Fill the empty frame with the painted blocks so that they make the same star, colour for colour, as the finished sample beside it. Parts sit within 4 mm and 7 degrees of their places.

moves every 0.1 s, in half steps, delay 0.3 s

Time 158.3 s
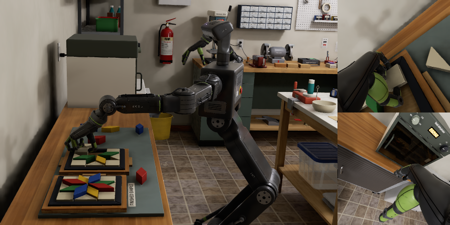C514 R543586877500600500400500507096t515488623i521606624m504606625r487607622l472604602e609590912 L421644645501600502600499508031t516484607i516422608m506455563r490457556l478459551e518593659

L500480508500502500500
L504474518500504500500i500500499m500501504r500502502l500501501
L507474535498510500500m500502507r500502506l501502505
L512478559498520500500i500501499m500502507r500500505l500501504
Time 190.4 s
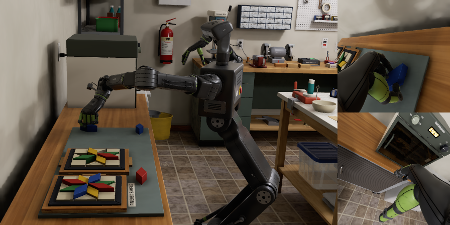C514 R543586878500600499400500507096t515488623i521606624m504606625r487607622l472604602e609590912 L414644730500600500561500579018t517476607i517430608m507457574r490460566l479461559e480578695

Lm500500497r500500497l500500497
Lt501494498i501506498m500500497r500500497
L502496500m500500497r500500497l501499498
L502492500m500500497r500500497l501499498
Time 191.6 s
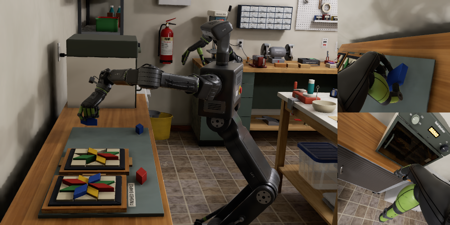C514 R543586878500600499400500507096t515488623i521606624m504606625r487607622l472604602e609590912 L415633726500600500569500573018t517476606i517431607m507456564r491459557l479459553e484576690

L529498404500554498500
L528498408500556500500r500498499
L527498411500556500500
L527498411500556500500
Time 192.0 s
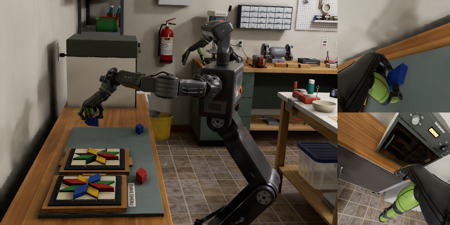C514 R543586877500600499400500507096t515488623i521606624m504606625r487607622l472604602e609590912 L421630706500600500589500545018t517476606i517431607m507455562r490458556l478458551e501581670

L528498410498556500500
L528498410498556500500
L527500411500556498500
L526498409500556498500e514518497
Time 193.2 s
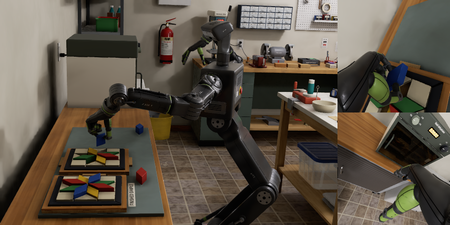C514 R543586877500600500400500507096t515488623i521606624m504606625r487607622l472604602e608590912 L438630649499600501580501440018t517476606i517431607m507455562r490457556l478458551e524597657

hold
hold
hold
hold
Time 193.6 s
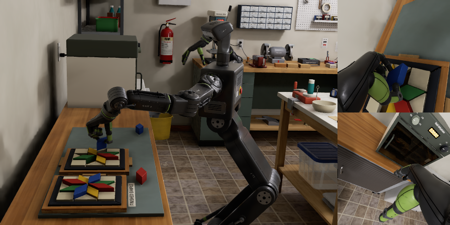C514 R543586877500600500400500507096t515488623i521606624m504606625r487607622l472604602e608590912 L440632642500600500576500435018t517476606i517431607m507455562r490457556l478458551e521594658

hold
L501498506
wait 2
L498496502
hold
L500498502
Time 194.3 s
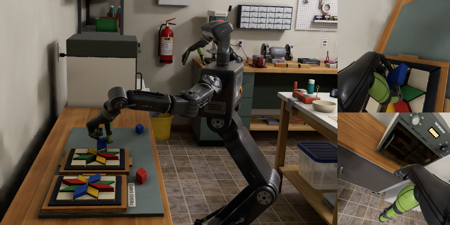C514 R543586877500600500400500507096t515488623i521606624m504606625r487607622l472604602e608590912 L440632643500600500576500435018t517476606i517431607m507455562r490457556l478458551e521595658

L500500500502502502500
L500502500505502503500
L500504500
L500506502
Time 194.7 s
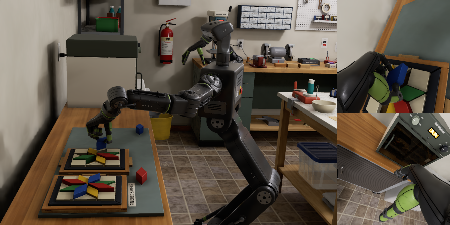C514 R543586877500600500400500507096t515488623i521606624m504606625r487607622l472604602e608590912 L440632643500600500576500435018t517476606i517431607m507455562r490457556l478458551e521595658

L500508502
L500508502
L500512502
L500514502
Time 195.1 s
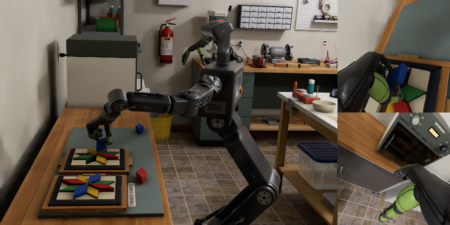C514 R543586877500600500400500507096t515488623i521606624m504606625r487607622l472604602e608590912 L440633642499600502575502434018t517476606i517431607m507455562r490457556l478458551e521595658

L502514502
L500514502
L500516502
L500514502
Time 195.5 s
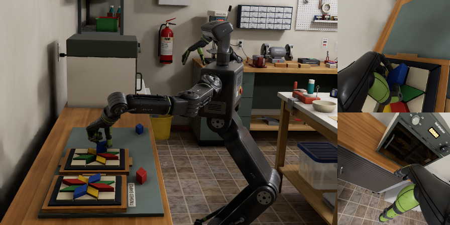C514 R543586877500600500400500507096t515488623i521606624m504606625r487607622l472604602e608590912 L440636642499600502575502434018t517476606i517431607m507455562r490457556l478458551e521595658

L500510502
L500506502
L500502502
hold
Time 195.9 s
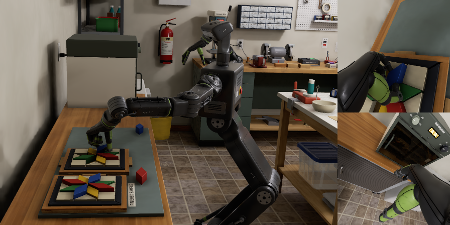C514 R543586877500600500400500507096t515488623i521606624m504606625r487607622l472604602e608590912 L440640642499600502575502434018t517476606i517431607m507455562r490457556l478458551e522595658

hold
Lt500497499i500503499
Lt501500500i500501500
Lt500502500i500498500
hold
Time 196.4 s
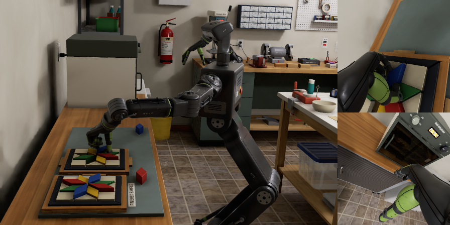C514 R543586877500600500400500507096t515488623i521606624m504606625r487607622l472604602e608590912 L440641642499600502575502434018t517476606i517430607m507455562r490457556l478458551e522596658

hold
hold
L500492502
L500484502
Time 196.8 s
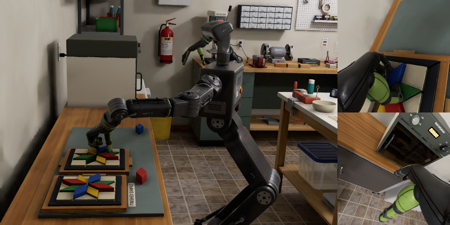C514 R543586877500600500400500507096t515488623i521606624m504606625r487607622l472604602e608590912 L440641642499600502575502434021t517478606i517429607m507455562r490457556l478458551e521596658

L504478511500502500500m500501504r500502504l500502502
L507476525500506500500t499501500m500501506l500501503
L516478546500516500500m500500506r500502507l501502505
L524484568500528500500m500500506r500500504l500501504
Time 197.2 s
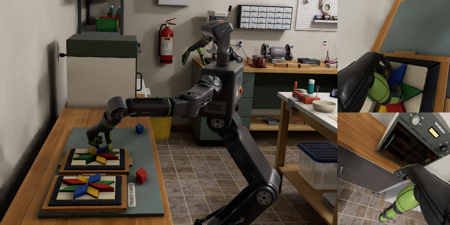C514 R543586877500600500400500507096t515488623i521606624m504606625r487607622l472604602e608590912 L440639642499600502575502434021t517478606i517428607m507455562r490457556l478458551e521595658

L530490586500542500500m500500506r500500504l500500503e520522498
L534496593500552500500l500500502
L532498596500558500500r500500502
L533500591500562498500l501500501
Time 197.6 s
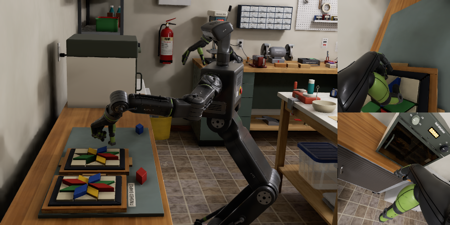C514 R543586877500600500400500507096t515488623i521606624m504606625r487607622l472604602e608590912 L444636654499600502564502423022t516479606i517428607m507456571r490459563l478460557e526598657

L531498590502566498500i499499500r500501501l501500501
L530498588502566498500r500501501
L530498586500566500500l500501501
L532500583500568500500
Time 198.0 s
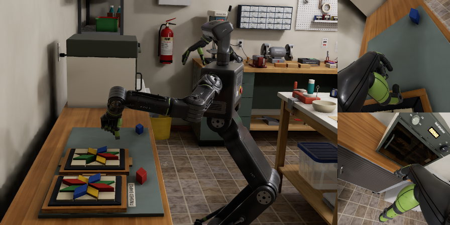C514 R543586877500600500400500507096t515488623i521606624m504606625r487607622l472604602e609590912 L451635673499600501526501403022t516479606i517428607m507456574r490459565l479460558e526599657

L532500585500568498500
L530498586500566498500
L530498586502564500500
L530498586502564500500
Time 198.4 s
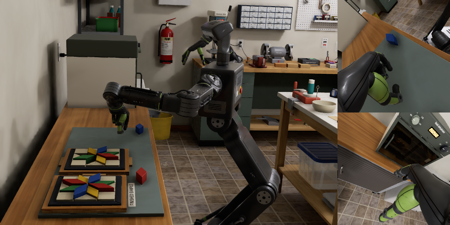C514 R543586877500600500400500507096t515488623i521606624m504606625r487607622l472604602e609590912 L457635689500600500482500402022t516479606i517428607m507456574r490460566l479461559e521595658

L532498587500562500500e453464528
L533498591500560500500e446458536
L533500591502552500500e448464537
L532506585502544500500e453468538
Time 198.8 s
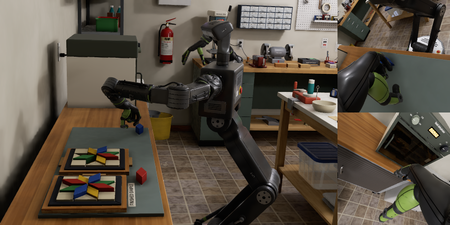C514 R543586877500600500400500507096t515488623i521606624m504606625r487607622l472604602e609590912 L463636707500600500438500422022t516479606i517428607m507456574r490460566l478461560e512589662

L526512568502532500500e458484535
L518516545500518500500e472502522
L509514523
L504508507502502502500
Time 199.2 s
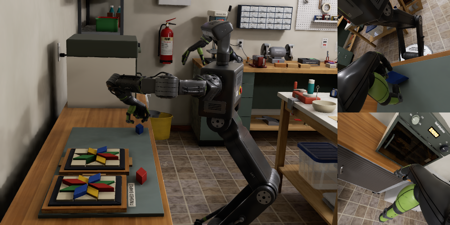C514 R543586877500600500400500507096t515488623i521606624m504606625r487607622l472604602e609590912 L471637729500600500411500455022t516479606i517428607m507456574r490460566l478461560e501581670

hold
L500498498500500500500
hold
hold
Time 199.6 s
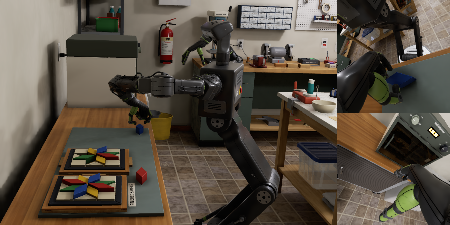C514 R543586877500600499400500507096t515488623i521606624m504606625r487607622l472604602e609590912 L472639733500600500408500460022t516479606i517428607m507456574r490460566l478461560e497581673

hold
hold
L501500496
hold
hold
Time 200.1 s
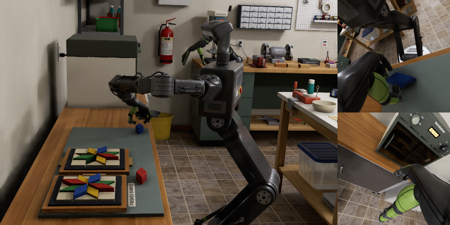C514 R543586877500600499400500507096t515488623i521606624m504606625r487607622l472604602e609590912 L472639733500600500408500460022t516479606i517428607m507456574r490460566l478461560e497581673

L502498500
hold
L502500500
L500508500
L498518500500498500500
L498518500
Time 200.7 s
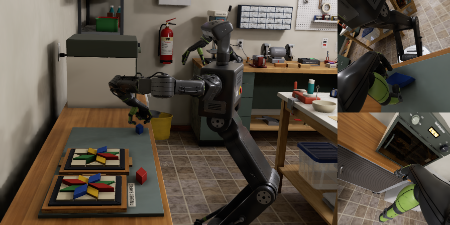C514 R543586877500600499400500507096t515488623i521606624m504606625r487607622l472604602e609590912 L472639733500600500408500460022t516479606i517428607m507456574r490460566l478461560e497581673

L500514500
hold
L502502500
hold
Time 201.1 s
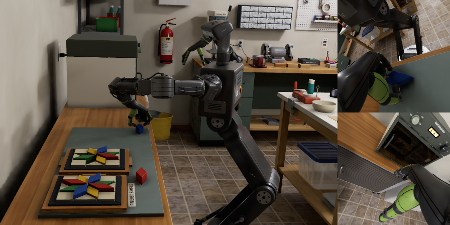C514 R543586877500600499400500507096t515488623i521606624m504606625r487607622l472604602e609590912 L472642733500600500409500459022t516479606i517428607m507456574r490460566l478461560e497582673

hold
Lt501495500i501505500
hold
Li501505500
Lt500500499i500501500
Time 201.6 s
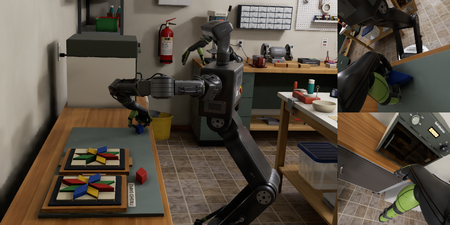C514 R543586877500600499400500507096t515488623i521606624m504606625r487607622l472604602e609590912 L472644733500600500409500459022t516479606i517428607m507456574r490460566l478461560e497583673

Lt500498499i500503499m500500498r500500498l500499498
Lt500495498i501505497m500500497r500500497l501500497
Li501505498m500500497r500500497l501499497
Lt500494499i501506498m500500497r500500497l501499497
Lm500500497r500500497
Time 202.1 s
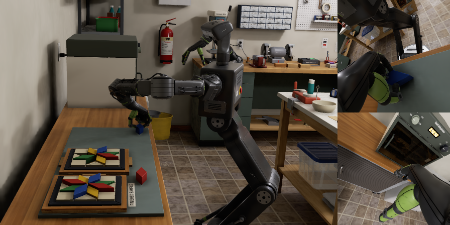C514 R543586877500600499400500507096t515488623i521606624m504606625r487607622l472604602e609590912 L472644733500600500409500459018t517477606i517431608m507456573r490460565l478461558e497583673

L500494500m500500497r500500497l500500498
L500488500m500500497r500500497l500500498
L500476498500498500500
L499464494500494500500m500500497r500499498l500499498
